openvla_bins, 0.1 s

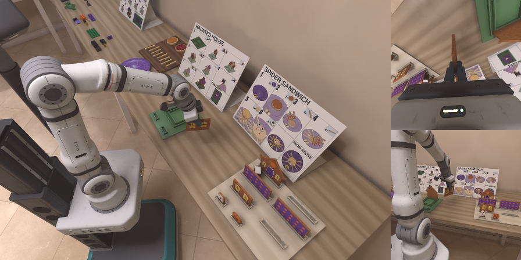R 13 -32 980, 32 49 81, -13 -82 55, 6. Base. Camera 912, -5 -62 -78

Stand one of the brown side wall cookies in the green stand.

118 117 141 125 123 117 0 128 128 128
